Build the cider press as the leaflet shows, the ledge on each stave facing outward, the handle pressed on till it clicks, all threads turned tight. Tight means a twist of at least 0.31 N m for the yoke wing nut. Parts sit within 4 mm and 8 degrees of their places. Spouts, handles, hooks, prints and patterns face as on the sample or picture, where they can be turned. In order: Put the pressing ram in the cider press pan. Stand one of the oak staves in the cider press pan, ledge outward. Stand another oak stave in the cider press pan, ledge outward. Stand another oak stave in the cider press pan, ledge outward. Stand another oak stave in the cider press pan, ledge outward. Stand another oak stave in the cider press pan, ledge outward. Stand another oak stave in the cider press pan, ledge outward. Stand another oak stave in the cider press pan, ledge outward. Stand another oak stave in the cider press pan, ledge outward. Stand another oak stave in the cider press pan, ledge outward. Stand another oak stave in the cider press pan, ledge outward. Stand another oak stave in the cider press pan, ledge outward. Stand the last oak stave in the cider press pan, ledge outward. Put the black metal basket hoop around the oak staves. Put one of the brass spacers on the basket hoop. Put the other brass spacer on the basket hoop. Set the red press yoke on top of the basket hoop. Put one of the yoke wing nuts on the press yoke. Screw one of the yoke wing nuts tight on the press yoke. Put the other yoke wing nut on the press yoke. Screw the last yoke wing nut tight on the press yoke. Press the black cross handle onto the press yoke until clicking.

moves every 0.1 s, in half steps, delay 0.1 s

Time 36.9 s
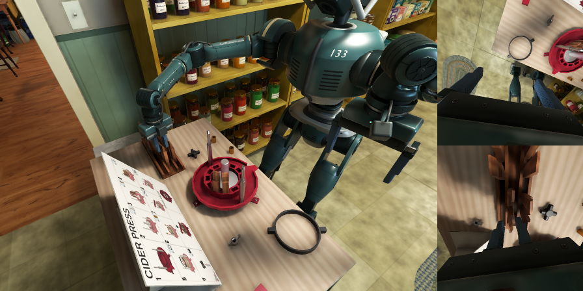C542 R442648409500600501569500572026e475584475 L572592329500600500433500574110e644560322

hold
R499500502500500500475
hold
hold
hold
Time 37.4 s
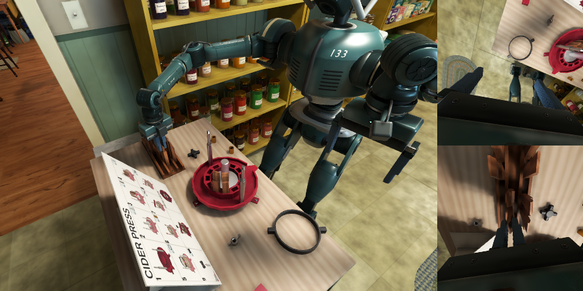C542 R442648410500600500569500572008e475584476 L572592329500600500433500574110e644560322

hold
hold
R501488498500502500500
R501468498
R507448492500516500500
R519436483500542500500
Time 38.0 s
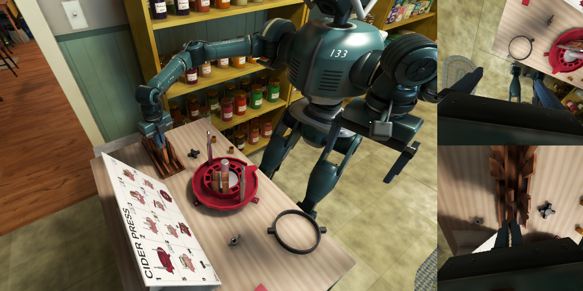C542 R442644410500600501571500571007e475583476 L572592329500600500433500574110e644560322

R532442472500566500500e500470491
R542456466500582500500e501476487
R546472464500592500500e502486480
R547482462500596500500e503492479
R547488462500596500500e503492474
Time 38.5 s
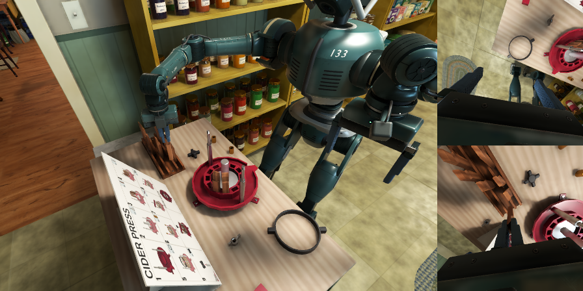C542 R452632402500600500599500511007e475577473 L572592329500600500433500574110e644560322

R547492462500596500500
R546494464500594500500
R546492464500596500500
R546492464500596500500
R547494462500598500500
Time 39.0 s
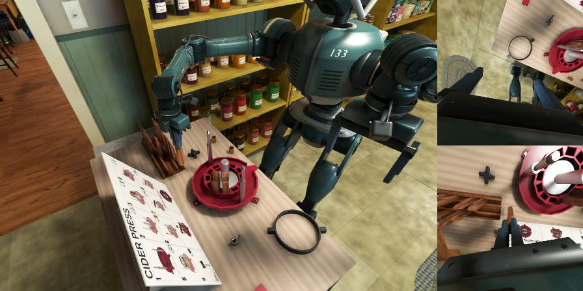C542 R464630392500600500573500431007e476576466 L572592329500600500433500574110e644560322

R547494462500596500500
R547492462500596500500
R547492462500596500500
R547494462500598500500
R547496462500598500500
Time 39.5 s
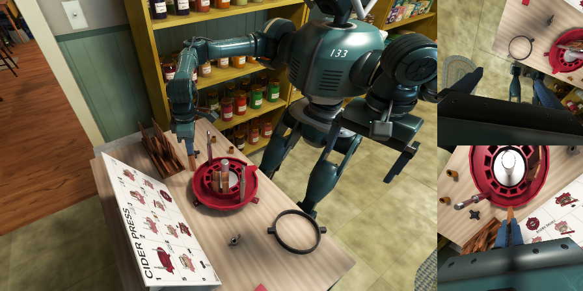C542 R476628382500600500494500400007e479575457 L572592329500600500433500574110e644560322

R546498464500596500500
R546502464500594500500e515492465
R542506466500588500500
R534512473500570500500
R520518484501544498500
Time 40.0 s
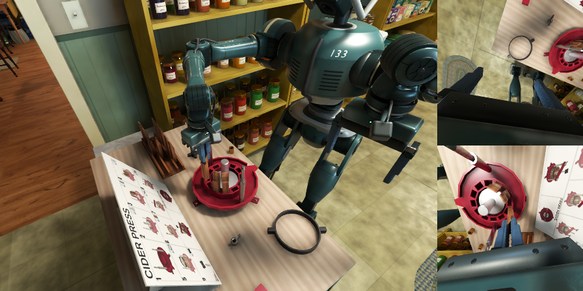C542 R488629372500600500423500436007e482574448 L572592329500600500433500574110e644560322

R508518493500520500500
R503510499500506500500
R500502500500502500500
R500500500
hold
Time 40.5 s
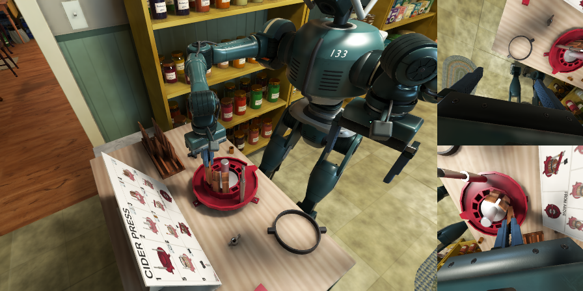C542 R489631371500600500415500448007e483576445 L572592329500600500433500574110e644560322

R500502500
R501506498
R500510496
R500512496
R499512497
R500510500
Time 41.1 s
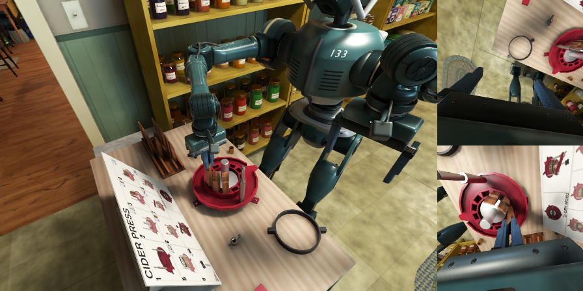C542 R489633370500600500415500448007e484576445 L572592329500600500433500574110e644560322

R500510500
R502512501
R500512500
R500512500
R500512500
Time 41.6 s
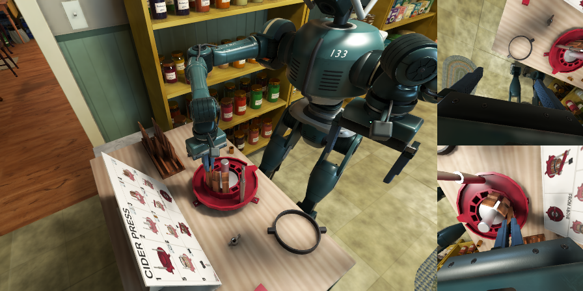C542 R490636370500600500415500448007e484578444 L572592329500600500433500574110e644560322

R500512500
R500512500
R500512500
R500512500
R500512500
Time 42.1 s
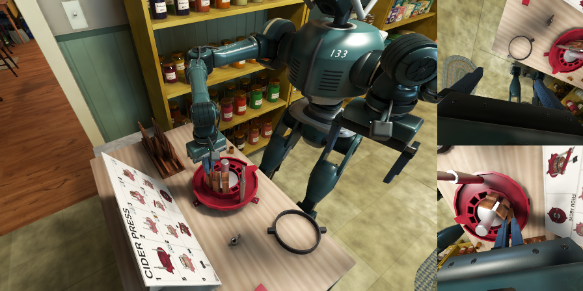C542 R489640370500600500415500448007e484580444 L572592329500600500433500574110e644560322

hold
R500504500
hold
hold
R500500500
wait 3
R500500500500500500519
